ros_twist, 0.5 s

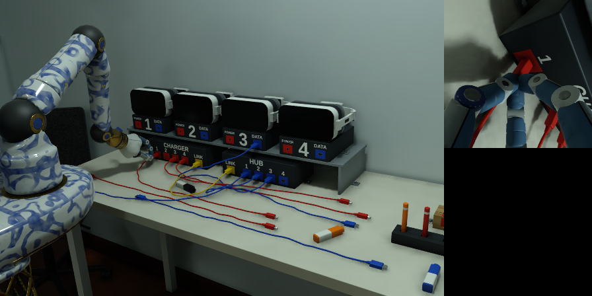R 622 159 37, 81 -1 -59, 29 -87 41, 0, tips 0 -6 149, 5 4 148, -9 2 149. Base. Camera -526 -1036 612, 76 56 -33, 58 -81 -6

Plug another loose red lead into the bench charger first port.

twist: {linear: {x: 0.016, y: -0.002, z: 0.002}, angular: {x: 0.00, y: 0.00, z: 0.00}}
gripper: {position: 0.000}
thumb: {thumb_x: 0.000, thumb_y: 0.002, thumb_z: -0.001}
index: {index_x: -0.002, index_y: -0.002, index_z: -0.002}
middle: {middle_x: 0.002, middle_y: -0.002, middle_z: -0.001}
cmd_vel: {linear: {x: 0.000, y: 0.000}, angular: {z: 0.000}}
